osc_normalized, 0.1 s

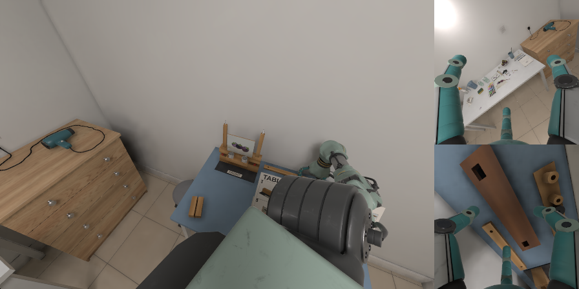R 34 -762 66, 0 0 -100, 66 75 0, 105, tips 0 -60 147, 52 30 147, -53 30 146. L 214 592 670, 95 9 -30, 8 -100 -4, 142, tips 0 82 147, 71 -41 147, -71 -41 147. Base. Head -48 43. Camera 77 -63 793, 49 -55 -68, -74 -67 0

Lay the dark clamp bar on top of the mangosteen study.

[0.001, 0.000, -0.016, 0.000, 0.000, 0.000, -0.47, 0.000, 0.000, 0.000, 0.000, 0.000, 0.000, 0.000, 0.000, 0.000, 0.000, 0.000, 0.000, 0.000, 0.000, 0.000, -1.00, 0.000, 0.000, 0.000, 0.000, 0.000, 0.000, 0.000, 0.000, 0.000, 0.000, 0.000, 0.000, 0.000, 0.000]
